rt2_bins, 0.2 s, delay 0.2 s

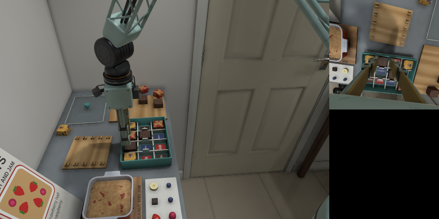R 621 -467 86, 0 -1 -100, 1 -100 1, 47. Camera 534 184 677, -7 -80 -59, -100 9 0

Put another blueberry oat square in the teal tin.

0 161 113 127 129 129 125 187
